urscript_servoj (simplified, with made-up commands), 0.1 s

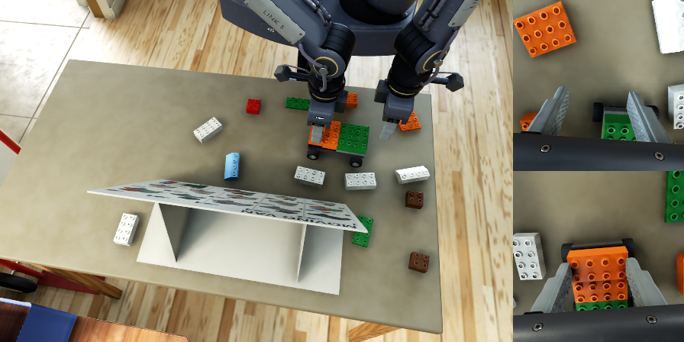R joints -18 69 30 97 -63 53 -8, 370 99 74, 0 -1 -100, -99 -11 0, 57. L joints 0 36 -13 133 -57 15 -39, 313 239 72, 0 0 -100, 100 8 0, 62. Torso joints 529. Base. Camera 853 164 773, -42 -20 -88, -34 94 -5
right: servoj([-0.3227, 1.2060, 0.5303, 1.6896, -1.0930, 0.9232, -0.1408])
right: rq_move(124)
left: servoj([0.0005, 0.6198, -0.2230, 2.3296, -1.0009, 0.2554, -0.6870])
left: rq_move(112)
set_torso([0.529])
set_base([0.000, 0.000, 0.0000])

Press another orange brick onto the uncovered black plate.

right: servoj([-0.3200, 1.2158, 0.5246, 1.6804, -1.0968, 0.9186, -0.1455])
right: rq_move(149)
left: servoj([0.0015, 0.6203, -0.2219, 2.3286, -1.0001, 0.2562, -0.6880])
set_base([0.000, 0.000, -0.0005])
